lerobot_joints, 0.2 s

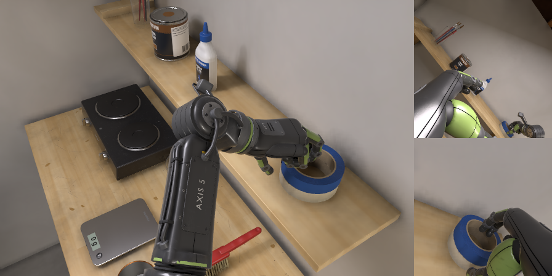R joints -5 130 29 75 76 -87 59, 430 -580 60, 20 -29 -94, 42 -84 35, 62, tips 15 8 124, 23 85 125, 6 85 125, -10 41 62, -22 40 57. L joints 90 36 -16 111 -96 67 -69, 370 84 181, -8 -99 9, -99 7 -8, 96, tips 15 12 123, 21 -106 124, 4 -106 125, -13 -107 122, -28 -104 102. Torso joints 448. Camera -29 -552 527, 70 19 -68, 25 -97 -1
{"right_j1.pos": -5.0, "right_j2.pos": 130.2, "right_j3.pos": 29.0, "right_j4.pos": 75.0, "right_j5.pos": 76.1, "right_j6.pos": -87.3, "right_j7.pos": 58.8, "right_grip.pos": 64, "right_thumb_x.pos": 15.1, "right_thumb_y.pos": 8.2, "right_thumb_z.pos": 124.2, "right_index_x.pos": 23.3, "right_index_y.pos": 85.2, "right_index_z.pos": 125.1, "right_middle_x.pos": 5.7, "right_middle_y.pos": 85.0, "right_middle_z.pos": 125.2, "right_ring_x.pos": -10.2, "right_ring_y.pos": 41.1, "right_ring_z.pos": 62.2, "right_little_x.pos": -22.0, "right_little_y.pos": 39.9, "right_little_z.pos": 57.0, "left_j1.pos": 89.7, "left_j2.pos": 35.5, "left_j3.pos": -16.5, "left_j4.pos": 110.7, "left_j5.pos": -95.8, "left_j6.pos": 66.9, "left_j7.pos": -69.4, "left_grip.pos": 100, "left_thumb_x.pos": 15.0, "left_thumb_y.pos": 11.9, "left_thumb_z.pos": 123.1, "left_index_x.pos": 21.1, "left_index_y.pos": -105.6, "left_index_z.pos": 124.2, "left_middle_x.pos": 4.0, "left_middle_y.pos": -106.2, "left_middle_z.pos": 125.3, "left_ring_x.pos": -12.6, "left_ring_y.pos": -106.9, "left_ring_z.pos": 121.5, "left_little_x.pos": -28.2, "left_little_y.pos": -104.4, "left_little_z.pos": 102.2, "t1.pos": 447.8}

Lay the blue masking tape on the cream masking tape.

{"right_j1.pos": -3.6, "right_j2.pos": 133.1, "right_j3.pos": 30.4, "right_j4.pos": 72.5, "right_j5.pos": 77.5, "right_j6.pos": -89.2, "right_j7.pos": 56.6, "right_grip.pos": 65, "right_thumb_x.pos": 15.2, "right_thumb_y.pos": 7.8, "right_thumb_z.pos": 123.9, "right_index_x.pos": 23.3, "right_index_y.pos": 85.5, "right_index_z.pos": 125.1, "right_middle_x.pos": 5.7, "right_middle_y.pos": 85.7, "right_middle_z.pos": 125.1, "right_ring_x.pos": -10.2, "right_ring_y.pos": 41.2, "right_ring_z.pos": 64.2, "right_little_x.pos": -21.8, "right_little_y.pos": 39.9, "right_little_z.pos": 57.9, "left_j1.pos": 89.7, "left_j2.pos": 35.6, "left_j3.pos": -16.4, "left_j4.pos": 110.8, "left_j5.pos": -95.8, "left_j6.pos": 66.9, "left_j7.pos": -69.4, "left_grip.pos": 100, "left_thumb_x.pos": 15.0, "left_thumb_y.pos": 11.9, "left_thumb_z.pos": 123.1, "left_index_x.pos": 21.1, "left_index_y.pos": -105.6, "left_index_z.pos": 124.2, "left_middle_x.pos": 4.0, "left_middle_y.pos": -106.2, "left_middle_z.pos": 125.3, "left_ring_x.pos": -12.6, "left_ring_y.pos": -106.9, "left_ring_z.pos": 121.5, "left_little_x.pos": -28.2, "left_little_y.pos": -104.4, "left_little_z.pos": 102.2, "t1.pos": 447.9}
